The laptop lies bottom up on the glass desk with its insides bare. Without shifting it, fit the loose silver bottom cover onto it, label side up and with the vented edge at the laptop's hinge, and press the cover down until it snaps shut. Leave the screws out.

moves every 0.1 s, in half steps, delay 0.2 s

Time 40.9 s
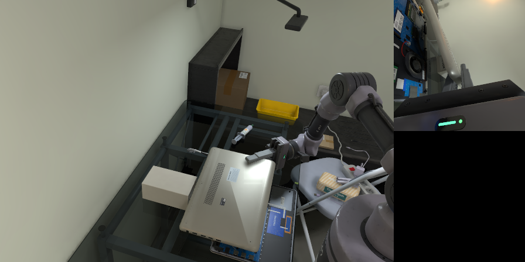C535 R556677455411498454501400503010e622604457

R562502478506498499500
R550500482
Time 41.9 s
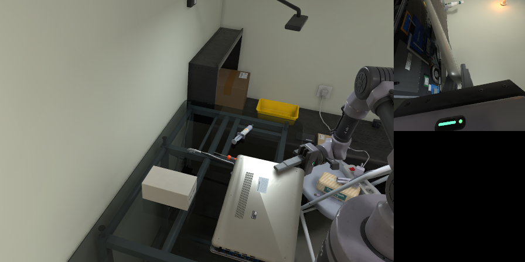C535 R575678448411503454498400496010e634600457

R500508500501500503500
R500508500
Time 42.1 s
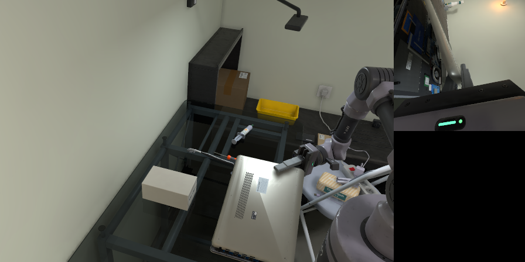C535 R575679448411503454499400496010e634600457

R502508501
R500508500
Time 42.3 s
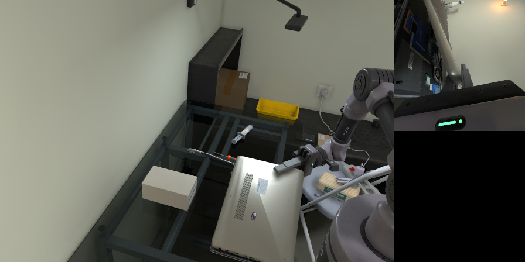C535 R575680448411503454499400495010e634602457

R500508500
R500508500
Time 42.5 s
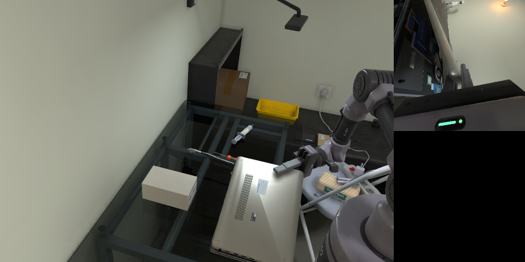C535 R575681449411503454499400495010e635602458

R501508498
R501506498
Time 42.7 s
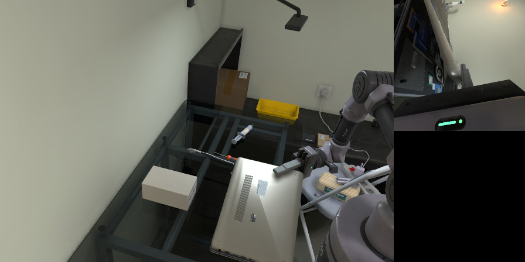C535 R575682449411503454499400495010e635603458

R500504500501498498500
R499502502504498498500
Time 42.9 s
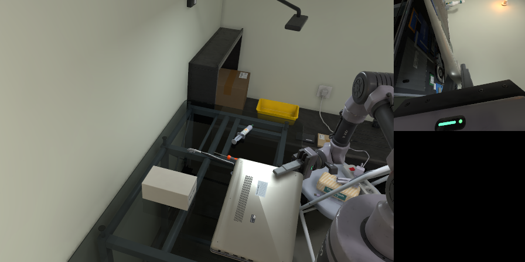C535 R575683448411503454499400495010e635604458

R502504501508498498500
R502504501514498497500
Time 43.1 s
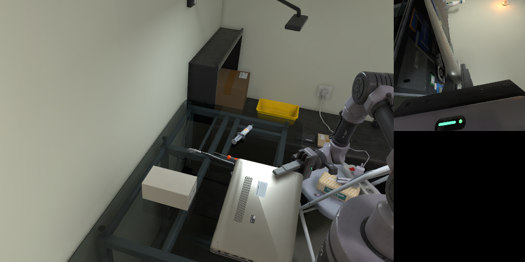C535 R575683448411503454499400495010e635604458

R501504503515498495500
R501506503515500495500
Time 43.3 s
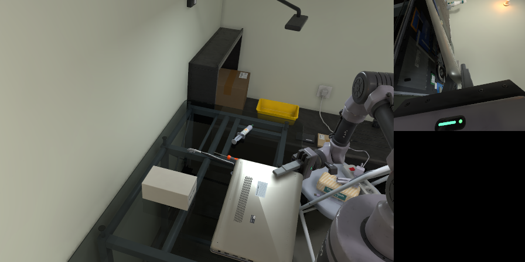C535 R575683449412505454498400492011e635603458

R503506502515500495500
R503504502514500497500
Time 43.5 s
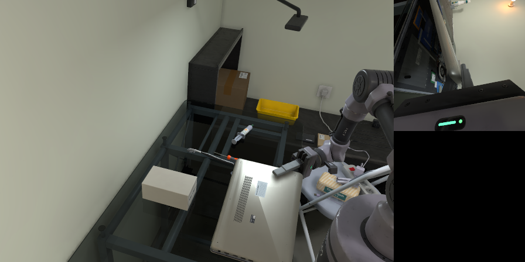C535 R575684449412509454497401488011e634602457

hold
hold
